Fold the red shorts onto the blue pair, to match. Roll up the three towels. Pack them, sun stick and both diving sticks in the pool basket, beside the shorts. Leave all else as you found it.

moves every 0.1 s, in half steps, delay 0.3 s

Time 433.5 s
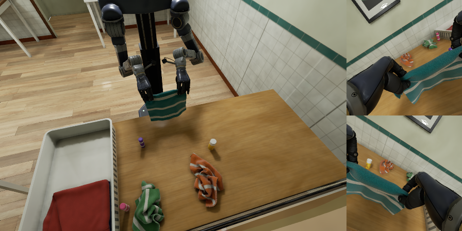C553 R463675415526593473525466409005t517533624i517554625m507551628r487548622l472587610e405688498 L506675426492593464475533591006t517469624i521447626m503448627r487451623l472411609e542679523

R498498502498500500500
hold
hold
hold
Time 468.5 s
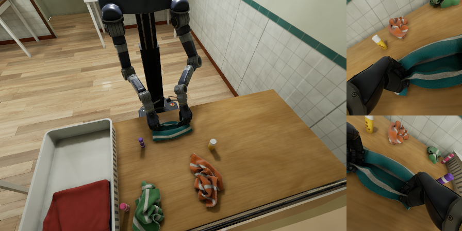C553 R470731398517598503526499404005t516535625i521553626m504556625r487557621l472555610e412685487 L511731406485599491451501587007t515466625i522443626m504444625r487445622l472445609e536677508

Rt501522492i498486495m500495497r500494500 Lt500496499m500506500
Rt503533486i498481492m500493496 Li499504499m500504500
Rt504535484i498479491m501492497 Lt501482494i499510496m501504497
Rm501493497 Lt503469489i498516494m501506496
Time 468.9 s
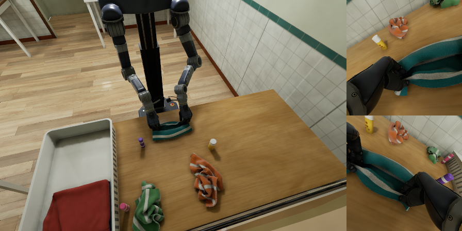C553 R470731398517598503526499404003t516535625i521553626m504554625r487550622l472549610e412685487 L511730406485598491451501587004t515466626i522446627m504448626r487451622l472450609e536677508

Lt504461483i498521491m501509495
L499506504
L499506504
hold
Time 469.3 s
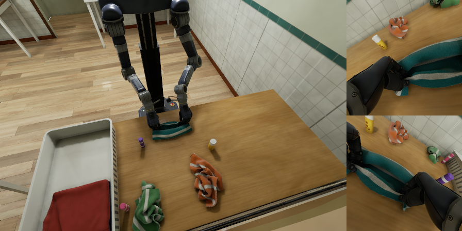C553 R470731398517598504526499404002t515536625i520552626m504552625r487548622l472549610e412685487 L511731406485598491451501587001t515464626i521447626m504449626r487453621l472451609e536677508

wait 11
R497498503500500500500 L499498504500502498500
R497488503498500500500 L499490504497506497500
R498482500496500499500 L499486504495506497500
R500478500493498497500 L499482504493506497500
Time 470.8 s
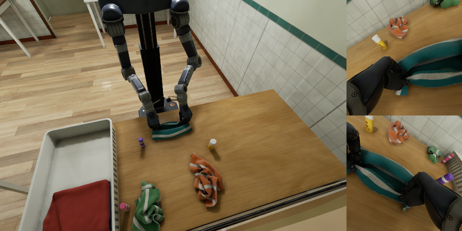C553 R470730398517598504526499404002t515536625i520552626m504553625r487547622l472549610e412685487 L511730407485599491452501588001t514464626i520447626m504448626r487453621l472451609e536678508

R500478498493500497500 L498482502493508497500
R501480496493500497500 L500482498493508497500
R502482491491500498500 L503484493491508496500
R503484487491500498500t504535484 L504486491491508496500
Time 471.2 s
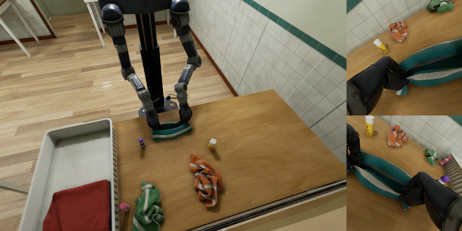C553 R470726397518598500527495404001t515536625i520552626m504553625r487547622l472549610e411686488 L511727407487598487456506590001t514463626i520447626m504448626r487453621l472451609e536678511

R503486487491500498500 L502488491493510497500
R503490485491500498500 L502488491493508497500
R503492485491500498500 L504490489491506498500
R503494485491500498500 L503492487491506498500
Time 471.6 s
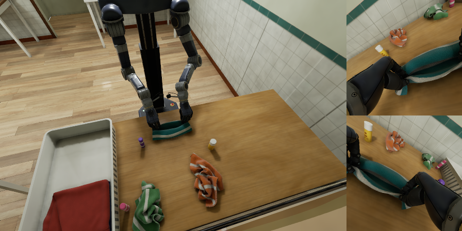C553 R471723394520598494527488404001t515536625i520552626m504553625r487547622l472549610e411686488 L512724405489598482463512592001t514463626i520447626m504448626r487453621l472451609e537678512

R504496483491500498500 L503496487491506496500
R504496483491500498500 L503496485491506496500
R505498485491500498500 L503498485491506498500
R505498485491500496500 L505498485491506498500
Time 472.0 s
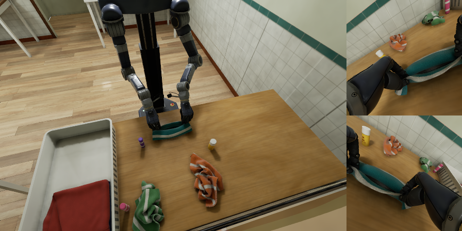C553 R472722390521597487526482405001t515536625i520552626m504553625r487547622l472549610e412685487 L513722401490597477468519593001t515463625i520447626m504448626r487453621l472451609e538678512

R504500483493500497500 L505498487493504497500
R502502483494500499500 L503500487494502499500
R502504483493500497500 L503502487494502499500
R505506485493500497500 L503504487493504497500
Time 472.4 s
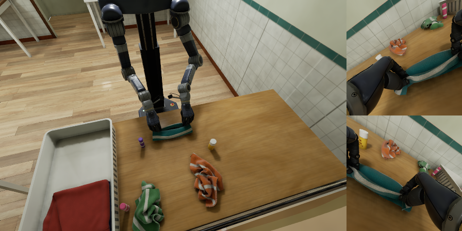C553 R473722386523596482526476407001t515536625i520552626m504553625r487547622l472549610e412685486 L514722397491595472472525593001t515463625i520446626m504448626r487453621l472451609e538677511

R505508485494500499500 L503506487493504497500
R503506487496500499500 L504508489496502499500
R500504492498500498500 L501504494
R500502498 Lt504464483
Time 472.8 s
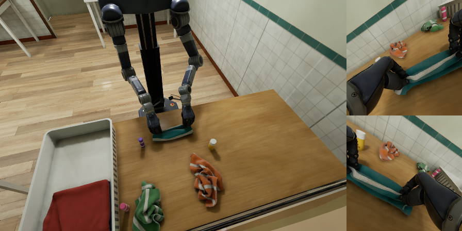C553 R475723382524594477526471408001t515537625i520553626m504553625r487547622l472549610e413684484 L515723394491594467474530592001t515463625i520446626m504448626r487453621l472451609e538677510

hold
hold
hold
R501502504498500500500t503530486i499482492m500494497r500502500l500502500 L502502498498500500500t504468485i499519492m500508495r500498501l500499500
R501504504498500498500t501515494i501497499m500503499r499510501l499506500 L503502493t502485493i501506497m500498498r500492501l499492501
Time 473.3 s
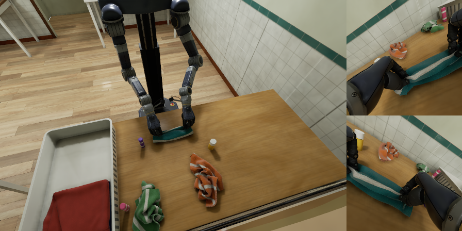C553 R475724380525594477526470408001t515537625i520553626m504553625r487547622l472549610e413684483 L515724393491594467475530592001t515463625i520446626m504448626r487453621l472451609e538677509

R500502498498500498500t499496499i499509500m500511500r500514500l499517501 L502502491t500505498i499491500m500488499r500481502l499483501e507490486
R500500492t498488500i498514500m500511500r500515500l500519500 L502500489t499512499i496486499r500482500l500482500
R503500487t499486500i498515498m500512500r501509499l501511500 L503498487t500515500i498484499m501486500r501487500
R503498487t500487500i499509499m500506501r500508500l501506499 L503498487i499491499m500493500r501495499l501494499
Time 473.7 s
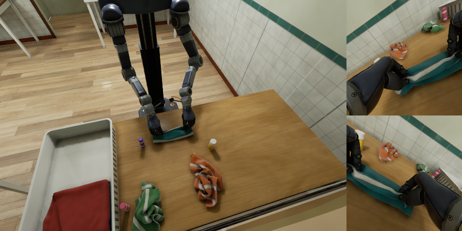C553 R475724380525594475526469408004t516538624i522556627m504558625r487556622l471556610e413684483 L516724391491594466475531592003t515462624i523444626m504443625r487444623l471442610e539676507

R503498485t500491499i500503499m500503500r500505500l501503499 L505498485t500503500i500498499
R502500483 L505498485i500502500
R504498481t500498500i500499500m500499500 L504500483
R506500480 L504500481t500496500i500499500r500504500l500504500
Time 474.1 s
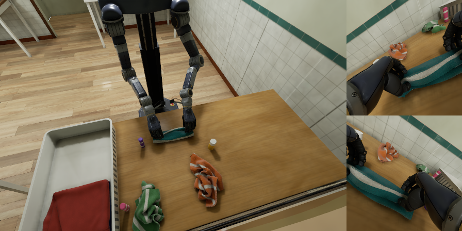C553 R476724377525594475526469408031t515523624i521569625m504569625r487567622l472569609e415683480 L517724388491594466474531592030t515476624i521431625m504432625r488432622l472430609e539674504

R506500480t500502501 L506498480t501492499i500502499m500502500
R504500483t500503501 L506498482t501491498i500503499
R504500483t500504501 L504500483t500494499
R504500481 L504500481t500498500i500501500m500501500r500502500l501502500
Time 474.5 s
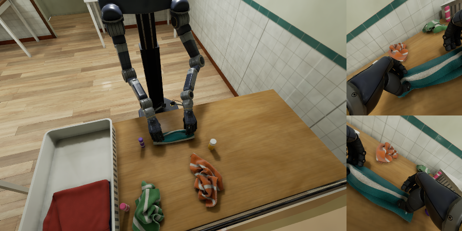C553 R477725372525594475526469408032t515521624i521568625m504568625r487568622l473571609e416681476 L518725383491594466475531592025t515472624i521432625m504432625r488435622l472433609e539672499

R506500480t499503500 L506500480t500501501
R504502481 L504500481t500502501i500499501l500502500
R504502481t499502500 L504500481t500502501m500501500r500501500
R504500481500502500500 L504500483r500502500l500501500
